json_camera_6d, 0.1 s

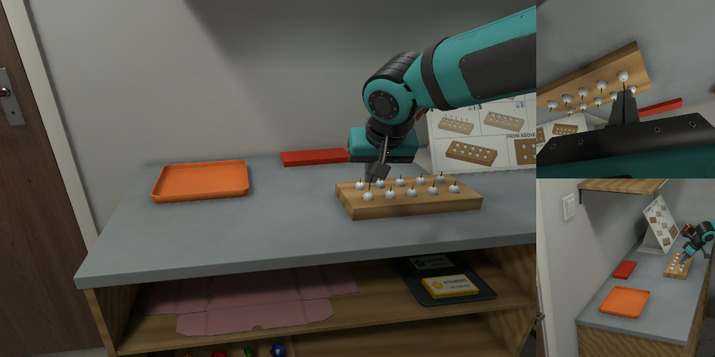R 210 -5 649, 8 56 82, -99 -2 10, 1. Camera 1155, -3 -90 -43
{"arm": {"position": [0.210, -0.005, 0.649], "rotation": [-0.072, 0.828, -0.556, -0.994, -0.017, 0.103], "gripper": 0.001}}

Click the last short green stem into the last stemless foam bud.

{"arm": {"position": [0.210, -0.001, 0.652], "rotation": [-0.072, 0.828, -0.556, -0.994, -0.017, 0.103], "gripper": 0.000}}
